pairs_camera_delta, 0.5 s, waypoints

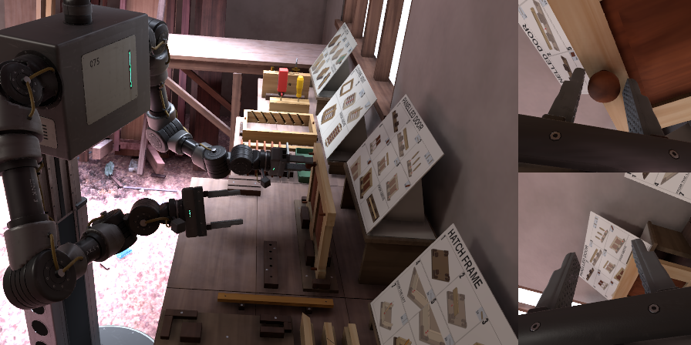R -52 81 1242, 99 -9 10, 9 99 4, 56. L 153 -26 1680, 100 7 3, -6 42 91, 42. Base. Camera 1015, 7 -87 -49

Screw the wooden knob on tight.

R: position x=+0 y=+0 z=+0 | L: position x=+0 y=+0 z=+0 rotation rx=-70.2 ry=-4.2 rz=-2.8 | base forward=+0 left=+0 turn_left=+0.0
